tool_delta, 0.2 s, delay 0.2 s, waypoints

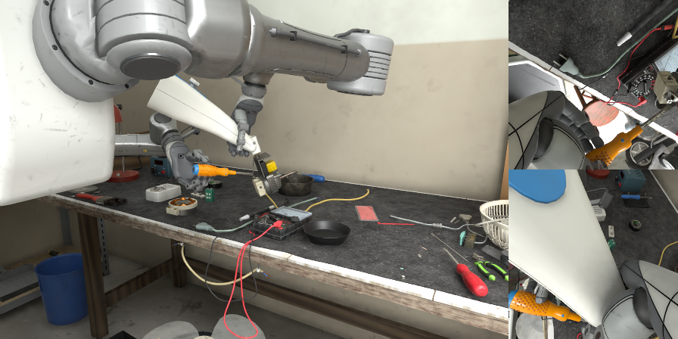R -42 169 977, -3 88 -47, -33 43 84, 4, tips 18 43 130, 25 66 133, 6 59 131, -11 67 129. L -121 215 949, 67 -7 -74, 3 -99 12, 17, tips 16 -33 133, 24 -64 135, 6 -67 134, -11 -66 131. Camera 389, 0 22 98, 100 1 0

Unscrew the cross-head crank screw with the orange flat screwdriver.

R500498497499498501496t492524489i498490498m501497499r500492497 L513502471514469504486t494464483i499513495m500515493r500506498
